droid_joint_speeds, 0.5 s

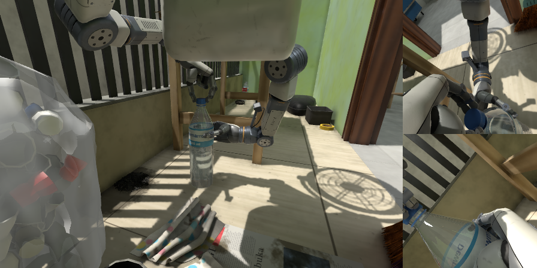R joints -37 -2 32 56 144 -83 -63, 155 -219 209, 68 74 0, 74 -68 0, 77, tips 15 1 125, 21 93 126, 4 94 125, -12 93 122, -27 93 108. L joints 53 -19 -89 78 84 -75 -58, 152 -219 325, 0 1 -100, 87 49 1, 26, tips 15 -24 124, 24 -64 125, 7 -65 125, -10 -43 56, -22 -42 51. Torso joints 55. Camera -92 381 427, 36 -87 -33, -93 -38 -1

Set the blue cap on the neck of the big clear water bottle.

[0.00, 0.00, 0.00, 0.00, 0.00, 0.00, 0.00, 0.36, 0.000, 0.000, 0.000, 0.000, 0.000, 0.000, 0.000, 0.000, 0.000, 0.000, 0.000, 0.000, 0.000, 0.000, 0.000, 0.00, 0.00, 0.00, 0.00, 0.00, 0.00, 0.00, 0.57, 0.000, 0.042, 0.006, 0.002, -0.034, 0.004, 0.000, -0.033, 0.004, 0.000, 0.003, 0.004, 0.001, 0.004, 0.004, 0.000]
